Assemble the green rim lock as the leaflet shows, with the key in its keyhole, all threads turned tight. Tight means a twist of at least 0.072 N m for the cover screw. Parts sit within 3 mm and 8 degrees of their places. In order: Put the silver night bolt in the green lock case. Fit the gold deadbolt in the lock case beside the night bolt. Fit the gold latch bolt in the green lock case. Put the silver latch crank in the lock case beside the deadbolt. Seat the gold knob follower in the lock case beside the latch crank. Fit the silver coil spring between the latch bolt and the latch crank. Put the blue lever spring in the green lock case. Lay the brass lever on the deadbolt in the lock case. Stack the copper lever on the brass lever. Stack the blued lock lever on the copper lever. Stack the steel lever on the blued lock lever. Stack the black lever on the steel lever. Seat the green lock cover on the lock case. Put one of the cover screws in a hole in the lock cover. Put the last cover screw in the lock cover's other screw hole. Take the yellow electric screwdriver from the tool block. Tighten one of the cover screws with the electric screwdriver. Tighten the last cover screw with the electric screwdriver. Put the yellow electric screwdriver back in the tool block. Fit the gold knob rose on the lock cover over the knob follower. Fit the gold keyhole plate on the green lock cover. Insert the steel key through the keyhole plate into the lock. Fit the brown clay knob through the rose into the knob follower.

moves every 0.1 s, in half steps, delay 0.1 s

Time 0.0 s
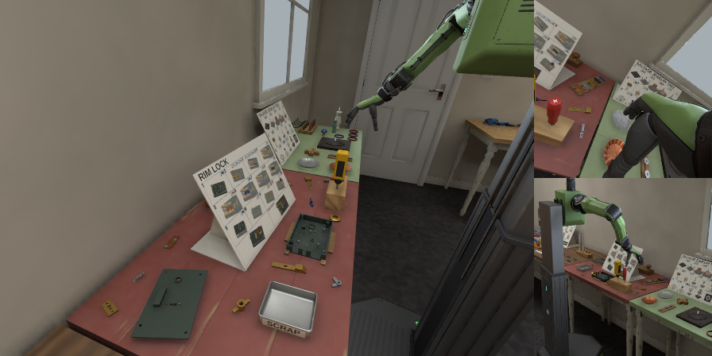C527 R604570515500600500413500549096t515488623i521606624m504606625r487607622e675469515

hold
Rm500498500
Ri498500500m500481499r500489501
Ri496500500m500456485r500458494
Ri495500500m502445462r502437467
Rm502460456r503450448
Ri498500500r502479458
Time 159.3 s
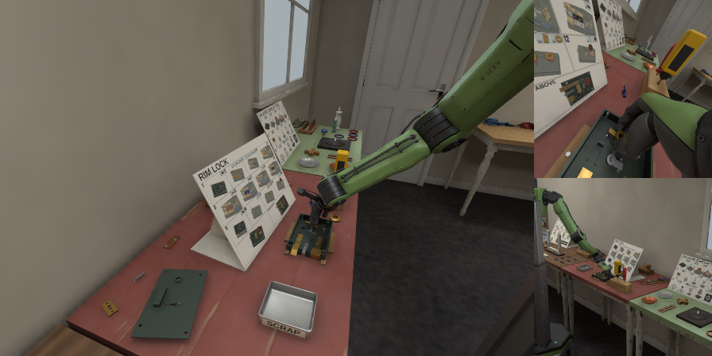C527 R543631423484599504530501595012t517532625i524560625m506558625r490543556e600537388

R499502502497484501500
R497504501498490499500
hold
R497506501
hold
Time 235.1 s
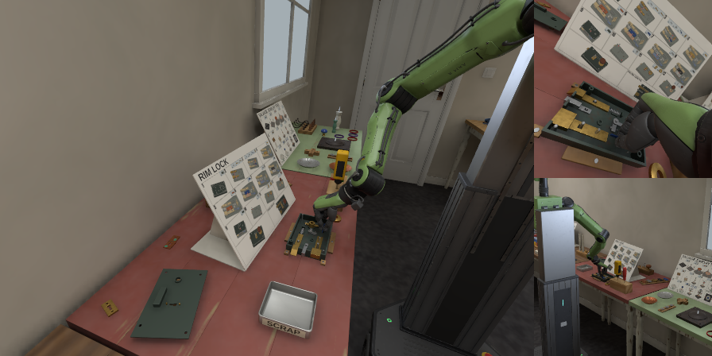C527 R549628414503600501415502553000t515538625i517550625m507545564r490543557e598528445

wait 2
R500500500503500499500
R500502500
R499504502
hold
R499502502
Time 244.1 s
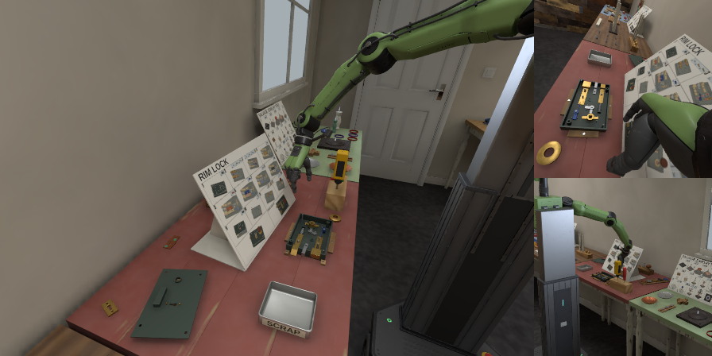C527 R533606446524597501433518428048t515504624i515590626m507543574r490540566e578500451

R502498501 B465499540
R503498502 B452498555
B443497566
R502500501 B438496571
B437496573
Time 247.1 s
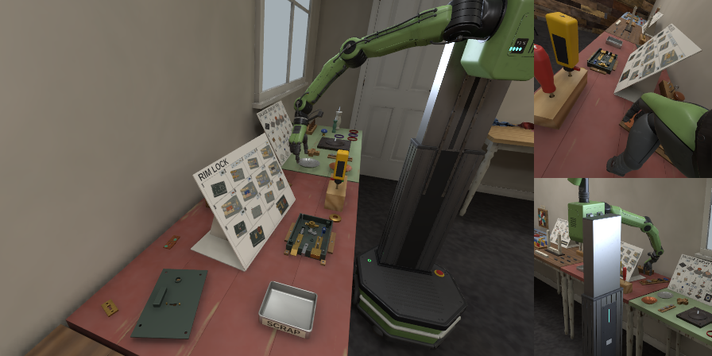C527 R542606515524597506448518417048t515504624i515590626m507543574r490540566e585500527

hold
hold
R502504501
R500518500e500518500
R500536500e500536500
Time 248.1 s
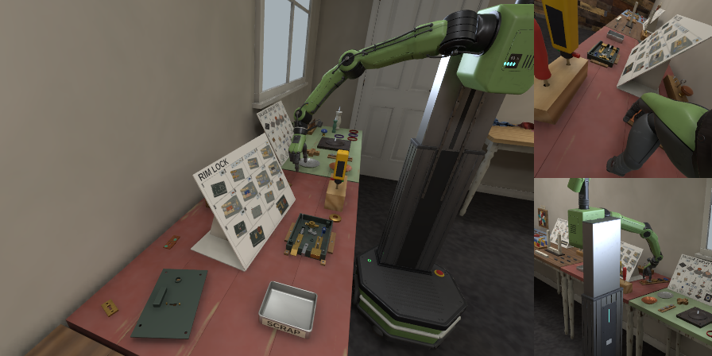C527 R542620514523597506447517417048t515504624i515590626m507543574r490540566e586514527

R497532501e495536497
hold
R500502500
hold
hold
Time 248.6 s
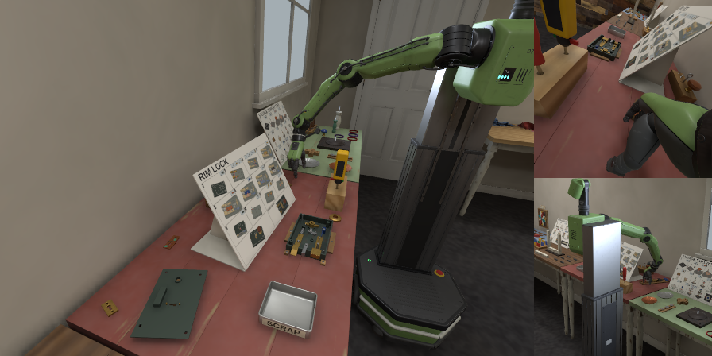C527 R542625514524597506448518417048t515504624i515590626m507543574r490540566e585519527

hold
R483498502503500506500
R462496506506502513500
R440492507510502519500
R428490509511502525500
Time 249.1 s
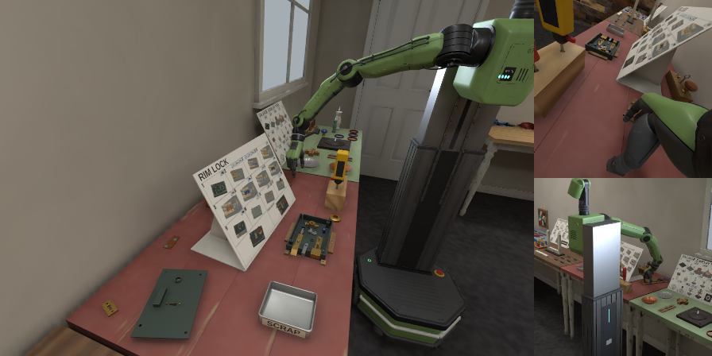C527 R537625515518598509446517418048t515504624i515590626m507543574r490540566e584519526

R418490506513502530500
R416492505513502533500
R423496502511504534500
R436500500510504531500
R453502498507504525500
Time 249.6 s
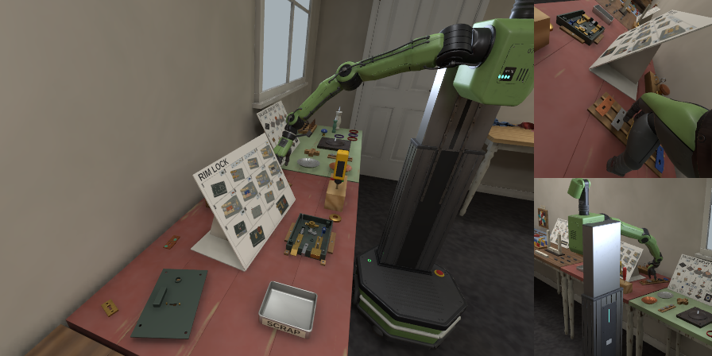C527 R516623517493598518440510420048t515504624i515590626m507543574r490540566e583523522

R466502499506502517500
R482504499503502511500
hold
hold
hold
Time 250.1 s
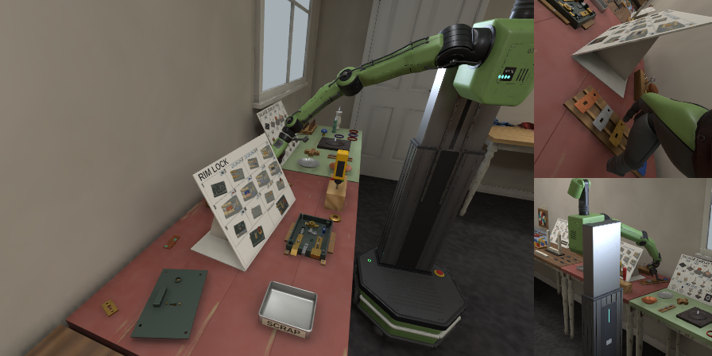C527 R510623517482596522438506422048t515504624i515590626m507543574r490540566e584526520

R490502494500502504500
R478506490500504512500
R470518485502504520500
R470530483505506524500
R482534487507506520500
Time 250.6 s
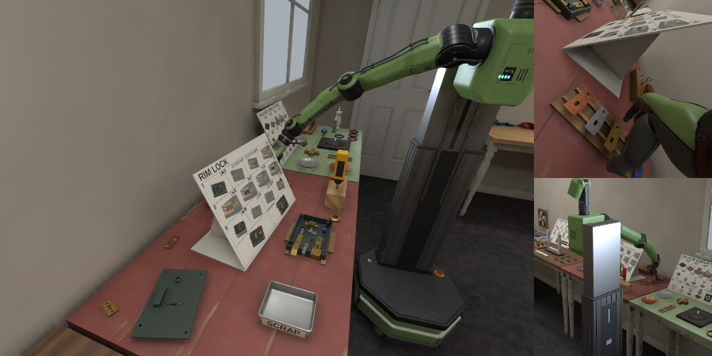C527 R504627514472593524435500424048t515504624i515590626m507543574r490540566e585534516

R494530494508504514500
R501522498
R503514499504500505500
R500508500
hold
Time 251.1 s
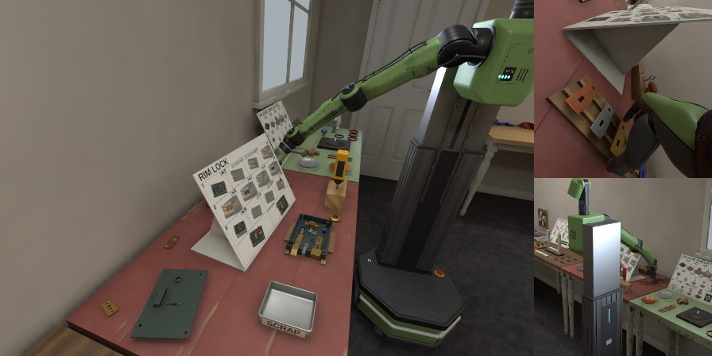C527 R503632513466590528434498425048t515504624i515590626m507543574r490540566e588541511

R500500500
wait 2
Rt500506500i500496500
hold
Rt500506500i500496500
Rt500505500i500496500
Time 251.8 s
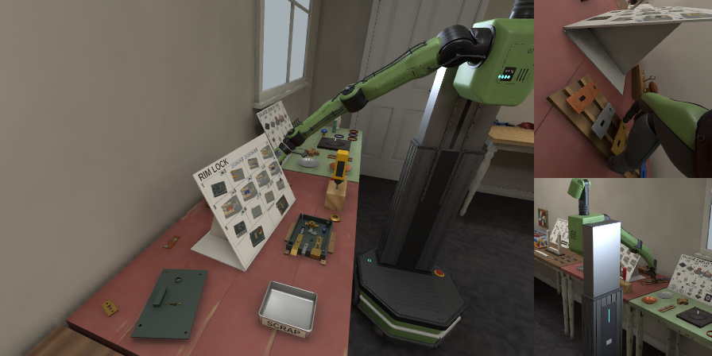C527 R503632513466590528434498425041t515509624i515587626m507543574r490540566e588541511

Rt500505500i500496500
Ri500495500
Rt500499500i500499500
Rt500504500i500495500m500500499r500500499
Rt500508500i500492500m500500497r500500497
hold
R500498500t501509499i501491499m500500497r500500497
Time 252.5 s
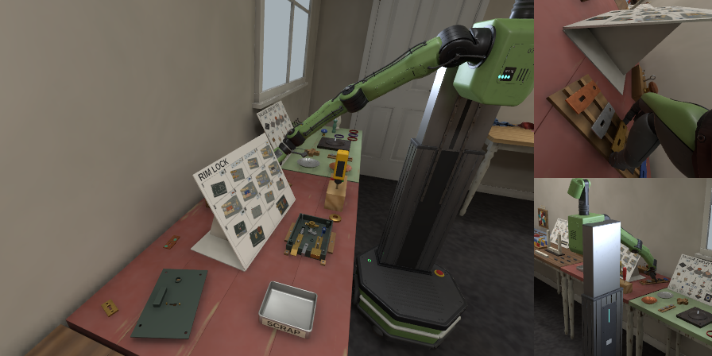C527 R503632513466590528434498425035t515513624i515583626m507544572r490540564e588541511

R500494500501500498500m500500497r500500497
R497486501500500496500m500500497r500500497
R498480499500500496500t500509499m500500497r500500497
R500474500501500494500
R500472500501500494500m500500497r500501497
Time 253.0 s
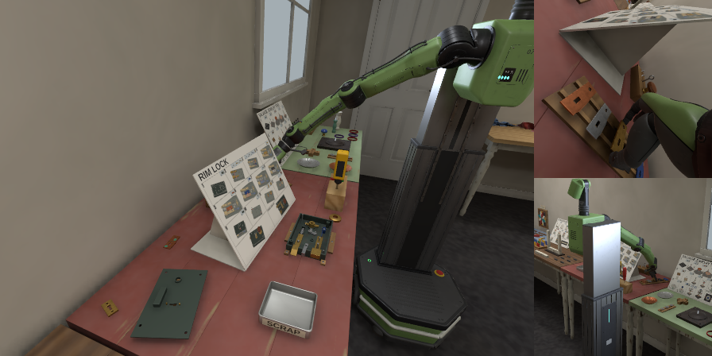C527 R503627513469591529434502425035t515513624i516582625m507544567r490540559e586535515

R502478501501500494500
Rm500500497
R501496498m500501498r500501499
hold
hold
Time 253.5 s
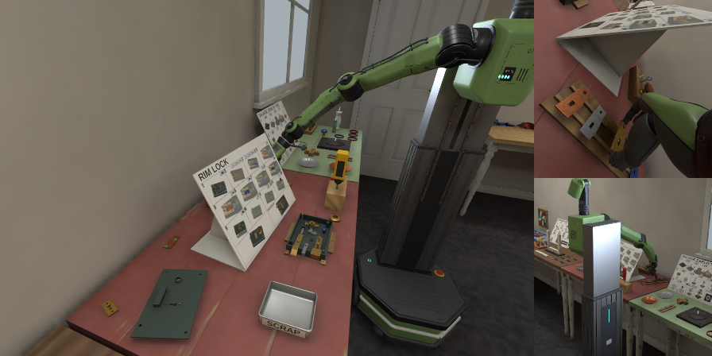C527 R503625513471591529434503425036t515513624i516582625m507545563r490542557e584531517

R498498499m500501499r499501499
R497496498
R493492496
R490486494499498502500
R483478490499496502500
R474466485498496503500
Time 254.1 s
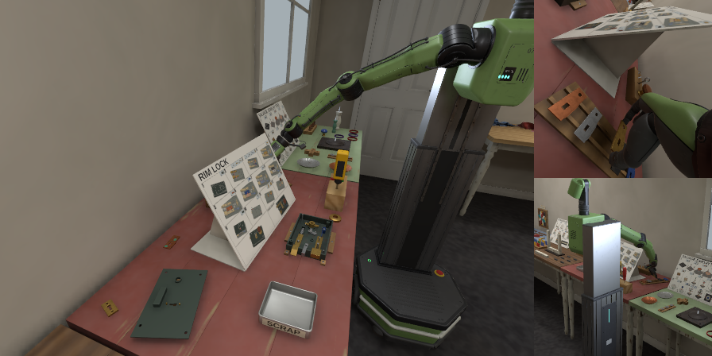C527 R500622512469591528435502424036t515513624i516582625m507545563r489543556e583529516

R459444472496494502500
R448426459494490503500
R443416447494488503500
R447416444494488503500
R451416437494488503500
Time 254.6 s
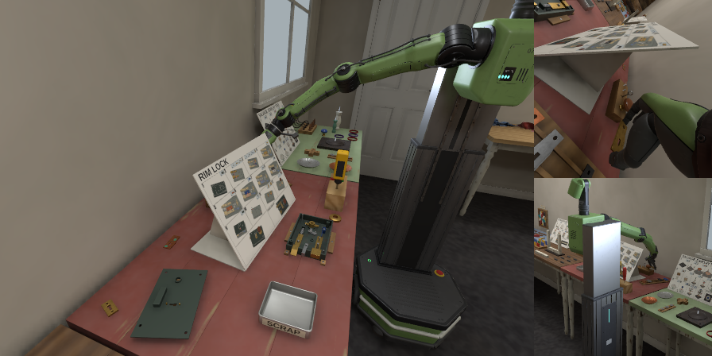C527 R488605501465591521442497419036t515513624i516582625m507545563r489543556e576519511

R457418434495486501500
R461418427495486501500
R466420423496486500500
R473422418496486500500
R480426415497484498500
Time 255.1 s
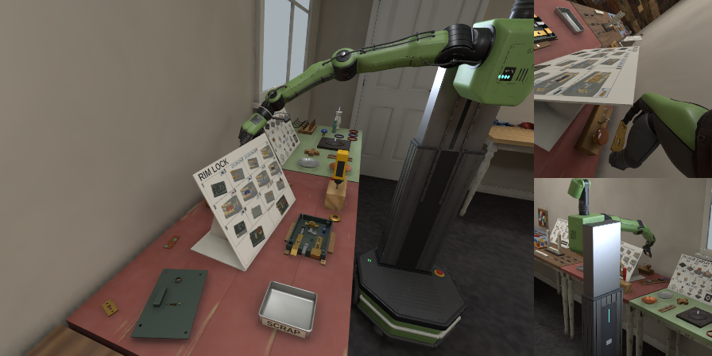C527 R479585482463592513452493413036t515513624i516582625m507545563r489543556e570508503

R486430411497484498500
R492434405497484498500
R498438402497484498500
R507442400498482496500
R515452398498482496500
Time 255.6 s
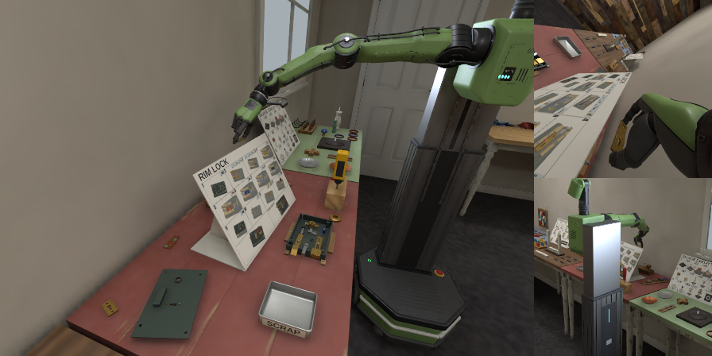C527 R478567455464593504466491406036t515513624i516582625m507545563r489543556e566497492

R523462396497482498500
R534488397496484500500
R545514406494486503500
R554552434492492507500
R558580464490500510500
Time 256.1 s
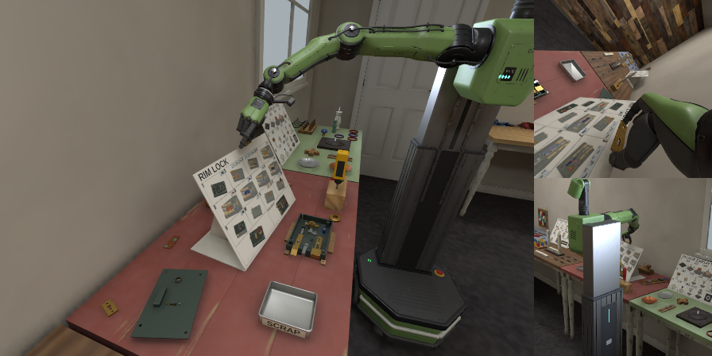C527 R487568433462592497477487404036t515513624i516582625m507545563r489543556e565492487

R563596487490506510500
R566596494491508508500
R572592491492510507500
R578588485494512506500
R581578479496512502500
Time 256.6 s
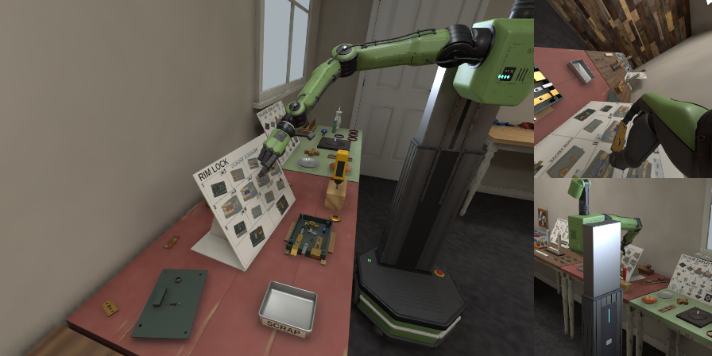C527 R504592430455589494470479407036t515513624i516582625m507545563r489543556e570511501

R580568477499510502500
R570552478500508500500
R555538481500506500500
R532518488
hold
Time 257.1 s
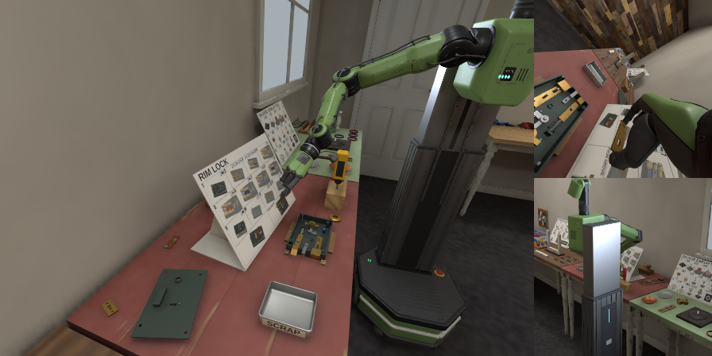C527 R519604426454589497464478409036t515513624i516582625m507545563r489543556e577527505

hold
R499500502498500499500
hold
hold
hold
R500494500
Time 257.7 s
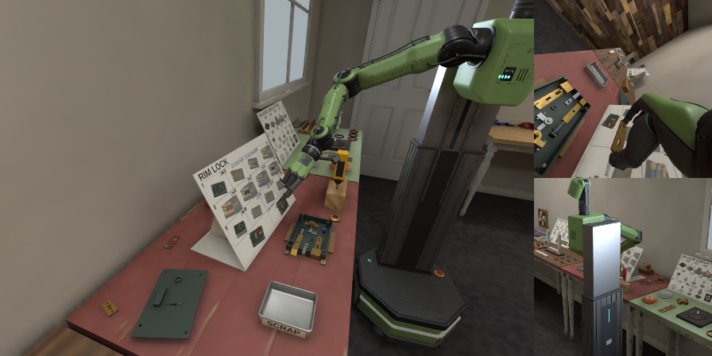C527 R519604426455589496464478409036t515513624i516582625m507545563r489543556e577527505

R500490500e500490500
R502490501
hold
hold
hold
B500500501
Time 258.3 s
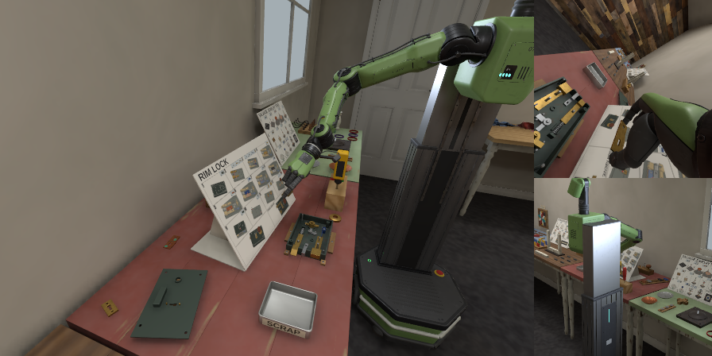C527 R519603426455589496464478409036t515513624i516582625m507545563r489543556e577525505

B504500511
R501498498 B509500525
B512500536
R502500492 B510500534
R502500497
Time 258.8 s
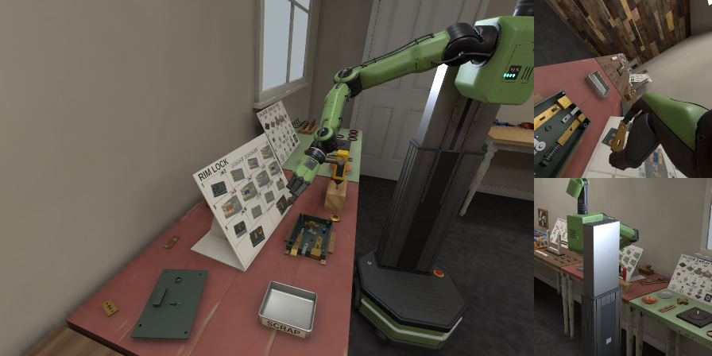C527 R524603408455589493471478407036t515513624i516582625m507545563r489543556e575525493

R501498505
hold
hold
R499500497
hold
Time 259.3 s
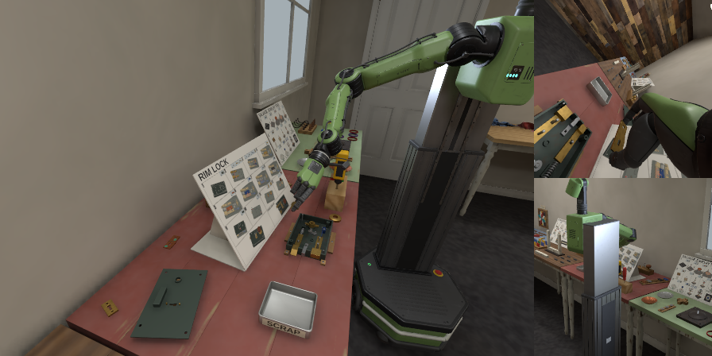C527 R524603407455589492472478407036t515513624i516582625m507545563r489543556e575525491

hold
hold
hold
hold
R512504500503494499500
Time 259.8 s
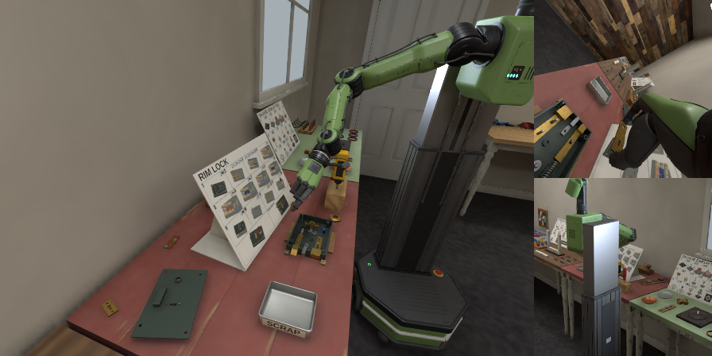C527 R524603407455589492472478407036t515513624i516582625m507545563r489543556e575525491

R526512503506490501500
R548526505510488503500
R564540502512492507500
R566550489512504507500
R560554476513516505500t502509500i500492500
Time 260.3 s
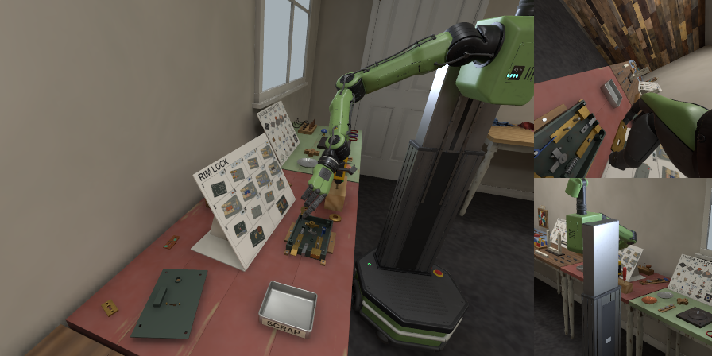C527 R537612407452588499476485404036t515513624i516582625m507545563r489543556e580534494

R548546472511518501500
R535532476508512498500
R516516488
Rt499509499
R500500500500500500500
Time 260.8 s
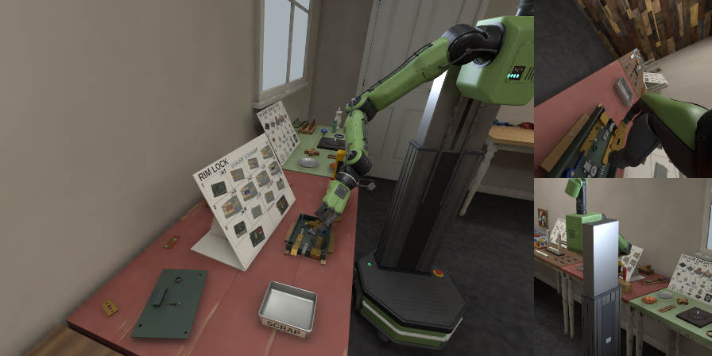C527 R543618403452588507469490405036t516513625i515583626m507545563r489543556e589548489

hold
hold
R509508496504502500500
R516518496507502500500
R517534494506500497500
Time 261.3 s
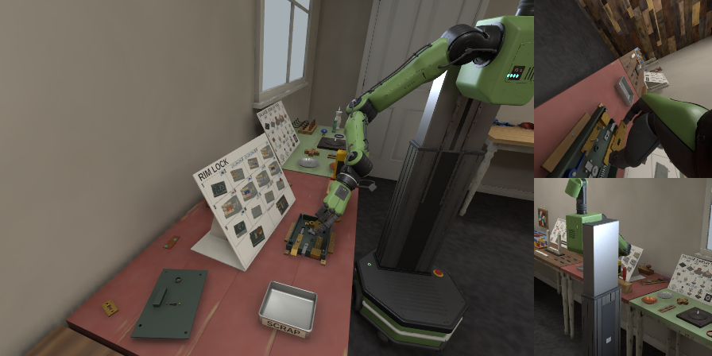C527 R544620403452587509468493406036t516513625i515583626m507545563r489543556e591550488

R509544496505500496500
R505540496
R501528498
R500518500501500498500
R502512501
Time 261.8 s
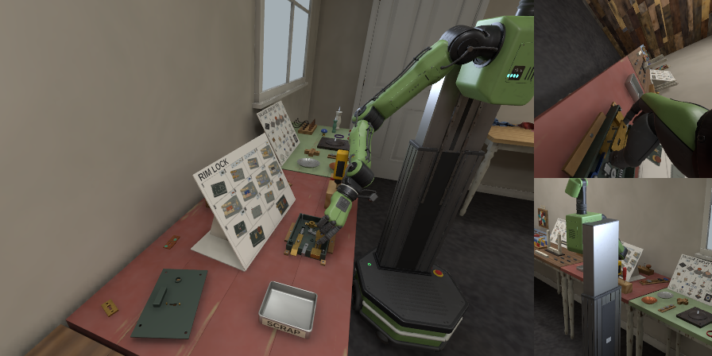C527 R546628402454588512468496405036t516513625i515583626m507545563r489543556e596556484

hold
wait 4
Rt499508499i501491499
R498500499498500499500
R497500498
R497502498
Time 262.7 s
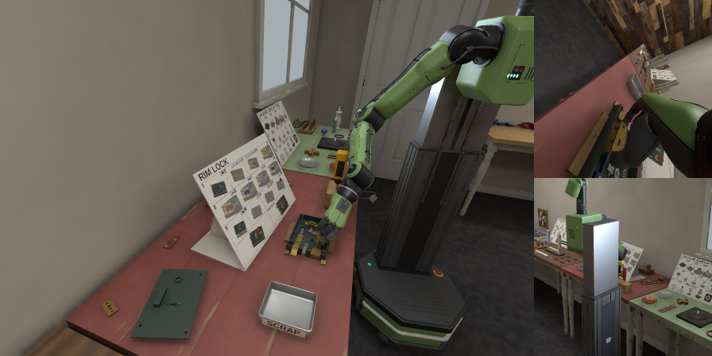C527 R546629402455589511468495406036t515513624i515582625m507545563r489543556e596556483

hold
R498504499
hold
R498502499
hold
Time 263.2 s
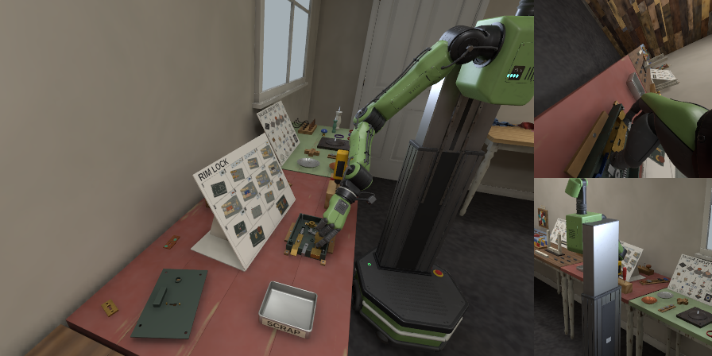C527 R545630402455589511467495406036t515513624i515582625m507545563r489543556e597556482

hold
R500500500498500499500
hold
hold
hold
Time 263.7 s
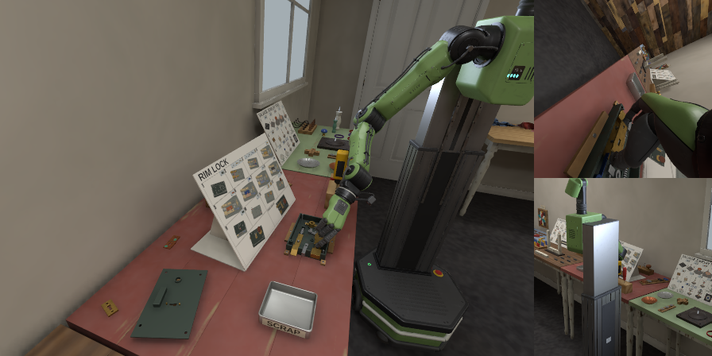C527 R545630402455589510467495406036t515513624i515582625m507545563r489543556e597556482

Rt500505500i500496500
Rt500499500i500499500
Rt500498500i500501500
Rt500497500i500503500
Rt500497500i500504500
Rt500497500
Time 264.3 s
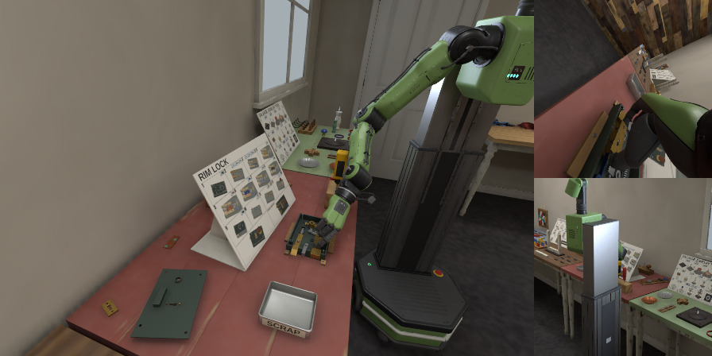C527 R545630402455589510467495406041t515510624i515585625m507545563r489543556e597556483

Rt500497500i500501500m500499505r500498504
Rm500499506r501497506
R501496498m500500506r501498508
R501492498m500500506
R500486500m500499505r500500504
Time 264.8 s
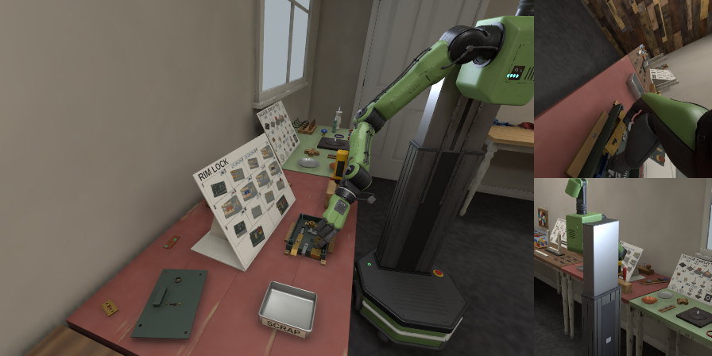C527 R545629402455589510467494406044t515507624i515587625m507545569r490540563e596556483

R501480503501500503500
R501472503m500499502
R502468501499500502500
R501474498
R501486498
